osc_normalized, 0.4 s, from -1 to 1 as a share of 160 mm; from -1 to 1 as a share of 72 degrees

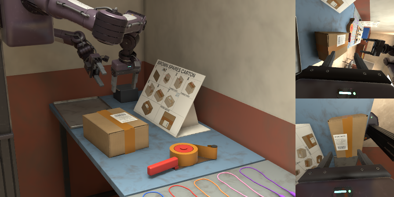R 375 -180 1076, -2 28 -96, -100 -8 0, 80. L 377 70 1056, 7 -88 -47, 4 -47 88, 61. Base. Camera -238 -1616 1511, 43 85 -30, 89 -45 -1

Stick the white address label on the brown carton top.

[0.004, 0.001, -0.001, -0.001, 0.002, 0.000, -0.45, 0.004, 0.001, -0.001, 0.000, 0.000, 0.000, -0.45, 0.000, 0.000, 0.000]
